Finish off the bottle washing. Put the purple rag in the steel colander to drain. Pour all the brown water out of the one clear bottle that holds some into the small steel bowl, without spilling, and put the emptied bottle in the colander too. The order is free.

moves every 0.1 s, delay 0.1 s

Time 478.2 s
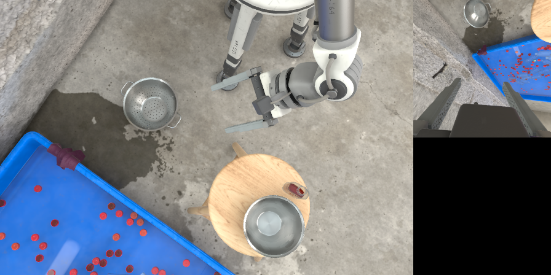C580 R511671296432573496533526409080e531563352

hold
R500503500
R500510500e500509500
R500518500e500518500
R500524500e500523499
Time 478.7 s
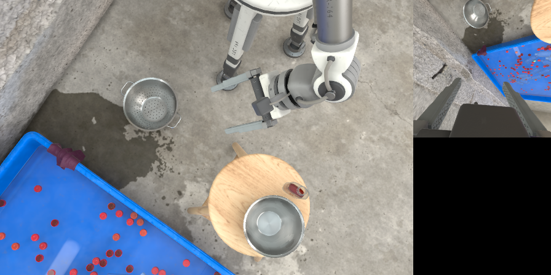C580 R511676296432573496533526409080e531566352

R500525500e500524498
R500525500e500523498
R500521500e500521500
R500514500e500517504
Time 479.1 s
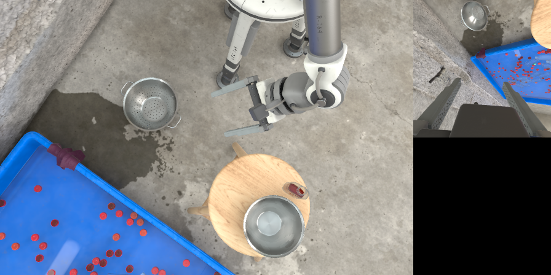C580 R511686296432573496532526409080e531576351

R500507500e500510505
hold
hold
hold
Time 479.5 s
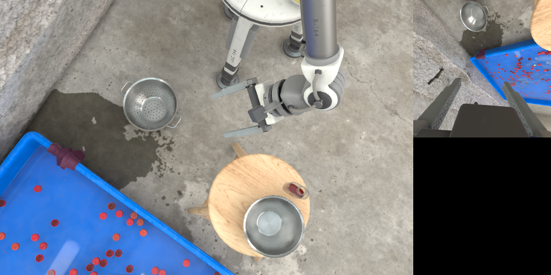C580 R511687296432573496533526409080e531578352

hold
R499502500500501500500
R496509500497504500500
R492519500494509499500
R487532500491514499500
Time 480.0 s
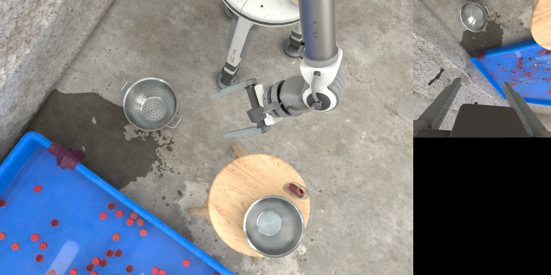C580 R510690296432573497529523407080e530580350

R484541500489518499500
R481547501487522499500
R480549501485523499500
R480552502485524500500
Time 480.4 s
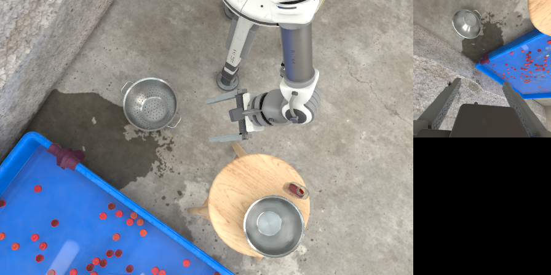C580 R503707296433574504502507400080e527592339

R482552503485524500500e487537476
R482551504485524500500
R482550505485524500500
R483550506485524500500
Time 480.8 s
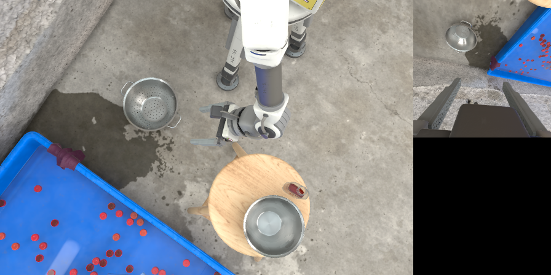C580 R495729298436576511467486407080e522608329

R484551507485524500500
R485551508485524500500
R486551510486525500480e485540491
R486550511486525500500
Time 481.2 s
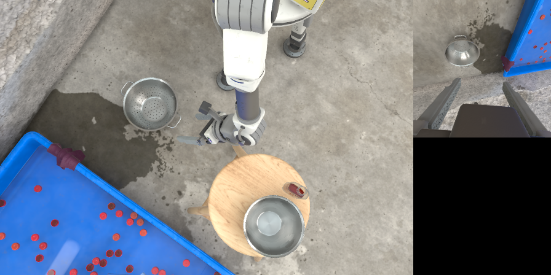C580 R488750301440578517438468429080e517625324

R487550512486524501500
R488550512486524501500
R488550514486525500500
R489550515487525500500e485540503
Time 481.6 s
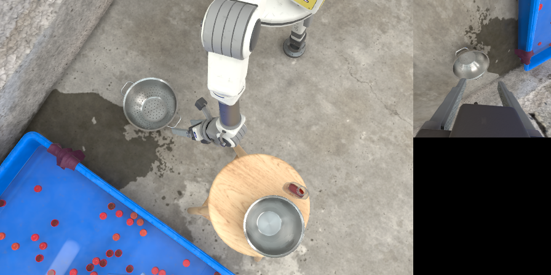C580 R483772306446582521418456463060e512641322

R490550517487525500500
R491550518487525501500
R492549518488525501500
R493549520488525500500
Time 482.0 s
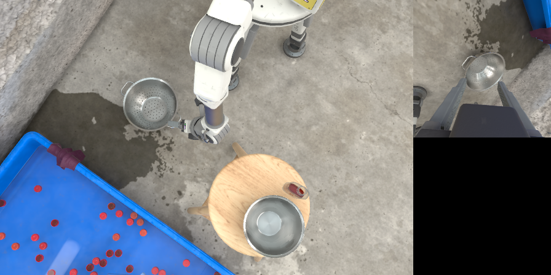C580 R479793313454585524412452503060e507659324

R493549520488525500500e486540515
R494544518489523500500
R494538516491520500500
R496528511493515500500
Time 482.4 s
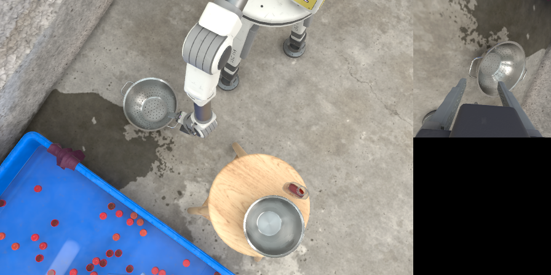C580 R476812321463589525420455540060e503675330

R497519507495510500500
R498509504
hold
hold
